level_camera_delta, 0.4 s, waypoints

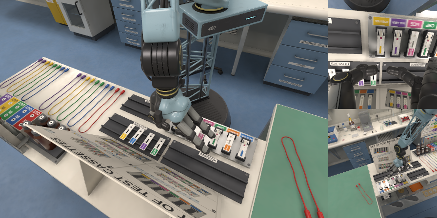R 3 516 350, 6 100 -4, 87 -8 -49, 20, tips 0 -23 158, 30 122 159, 0 20 160, -30 125 157. Camera 565, -4 75 66, 100 5 0

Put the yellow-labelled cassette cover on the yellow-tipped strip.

R354505534501501501501t500500500i500504496m500500500r500500500
